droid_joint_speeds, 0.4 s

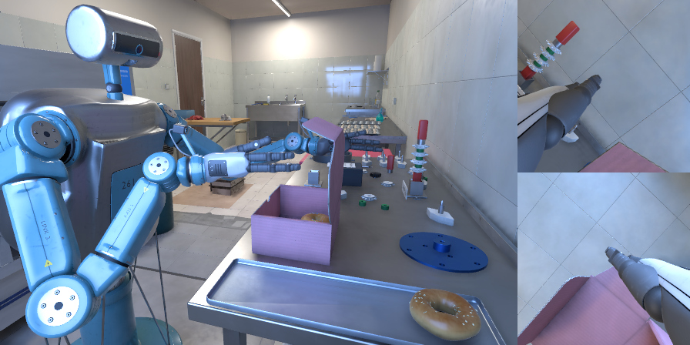R joints 39 24 -39 141 -16 -63 132, 539 -56 250, 58 81 5, 81 -58 1, 30, tips 56 104 74, 27 143 97, 4 154 102. L joints 56 31 -17 83 63 -29 72, 757 243 215, 51 -86 2, -86 -50 7, 30, tips 56 -104 74, 27 -144 97, 4 -153 102. Torso joints 157. Base. Camera 666 -702 380, -21 94 -26, 98 21 -2

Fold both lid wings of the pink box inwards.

[0.14, 0.19, 0.33, -0.43, 0.39, 0.19, 0.10, 0.69, -0.003, -0.001, 0.000, 0.000, 0.000, 0.000, 0.000, 0.000, 0.000, 0.05, -0.08, -0.03, -0.04, -0.11, 0.00, 0.05, 0.69, 0.000, 0.000, 0.000, 0.000, 0.000, 0.000, 0.000, 0.000, 0.000, 0.000, 0.000, 0.000, 0.000]
